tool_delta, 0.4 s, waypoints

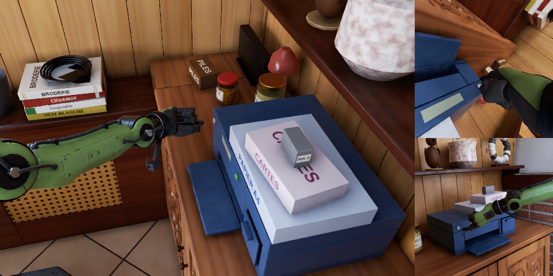R 5 611 736, 95 10 28, -30 48 82, 0, tips 33 78 94, 29 110 122, 5 40 64, -10 38 59. Camera 772, 1 67 74, 100 -1 0

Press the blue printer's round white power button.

R498500525503500500500t500500500i500500500m500500500r500499500
